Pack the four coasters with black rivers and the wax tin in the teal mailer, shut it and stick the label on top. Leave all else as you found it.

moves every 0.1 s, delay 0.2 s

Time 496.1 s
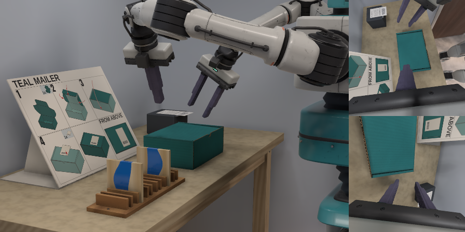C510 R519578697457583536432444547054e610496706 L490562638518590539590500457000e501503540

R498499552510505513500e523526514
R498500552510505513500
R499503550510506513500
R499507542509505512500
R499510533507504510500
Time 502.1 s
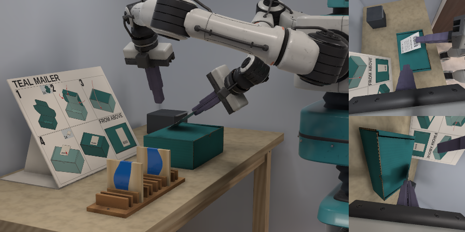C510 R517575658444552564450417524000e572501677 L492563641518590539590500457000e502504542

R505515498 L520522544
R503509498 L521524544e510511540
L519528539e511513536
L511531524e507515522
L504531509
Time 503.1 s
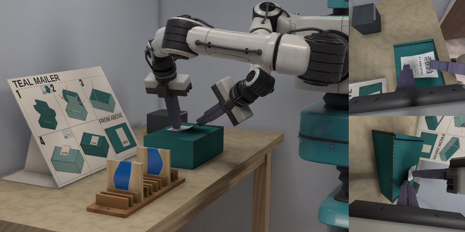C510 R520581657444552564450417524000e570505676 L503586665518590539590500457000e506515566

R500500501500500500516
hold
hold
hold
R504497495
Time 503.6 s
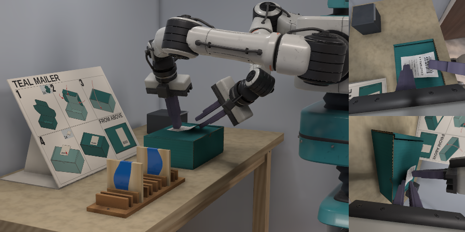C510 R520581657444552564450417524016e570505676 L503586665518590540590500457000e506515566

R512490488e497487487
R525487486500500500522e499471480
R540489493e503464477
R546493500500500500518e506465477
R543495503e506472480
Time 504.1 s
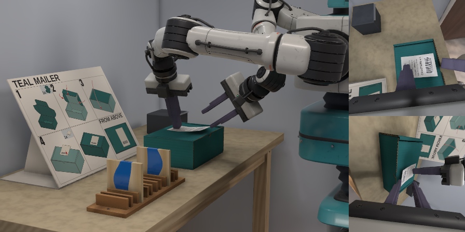C510 R531577653444552564450417524038e570494669 L503586665518590540590500457000e506515566

R530497503500501499500e503485488 L503499498
R513499502 L509493495
L515492493
L520498490
L517506491
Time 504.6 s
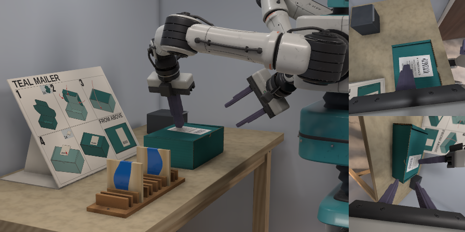C510 R544575654444552564450417524055e572487663 L507584664518590539590500457000e505512563

L508509496
L502508499
L500504500
L503500498
L509494496
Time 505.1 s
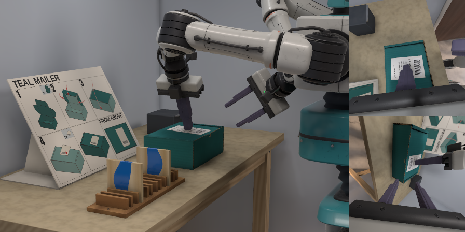C510 R544575654444552564449417524055e572487663 L512587661518590540590501457000e504512561

L515492493e500488493
L521497490e500487492
L519505491
R500500500 L508509495
L501508499500500499500
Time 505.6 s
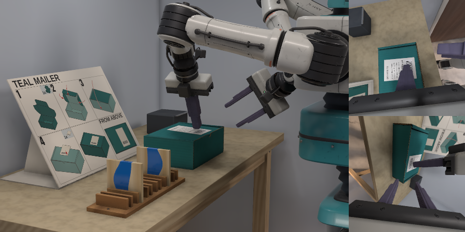C510 R544575654444553564449417524055e572487663 L520586657518590539590501457000e504508558

L500505500
hold
hold
L500490500499500500510
L499475498499500500531
L494463491
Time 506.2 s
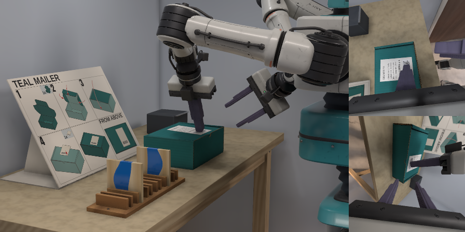C510 R544575654444553564449417524055e572487663 L520587657519590540590500457000e504508557

L489461482500500500540
L485461477500500500529e499481474
L484464475500500500528
L485469477
L489475481
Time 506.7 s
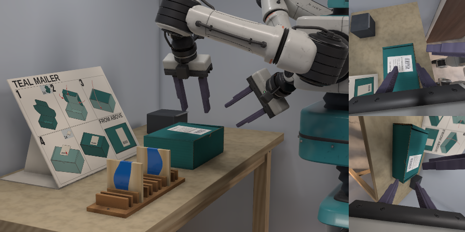C510 R544575654444553564449417524055e572487663 L515567649518590540591500458071e504499545

L494486489
hold
hold
hold
hold
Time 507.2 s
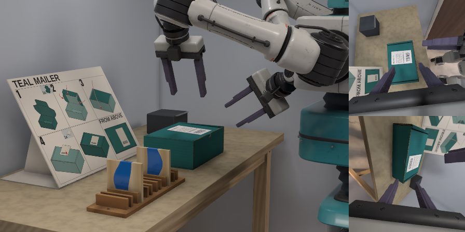C510 R544575654444553564449417524055e572487663 L511558642518590540591500458080e504497540

hold
hold
hold
hold
hold
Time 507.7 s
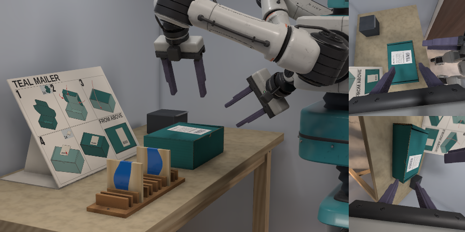C510 R544575654444553564449417524055e572487663 L511558642518590540591500458080e504497540

hold
hold
hold
hold
hold
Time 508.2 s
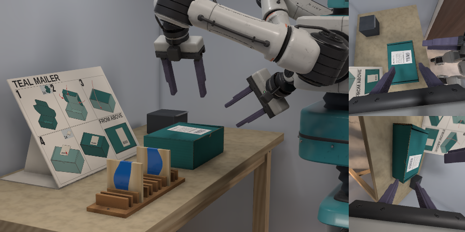C510 R544575654444553564449417524055e572487663 L511558642518590540591500458080e504497540

done
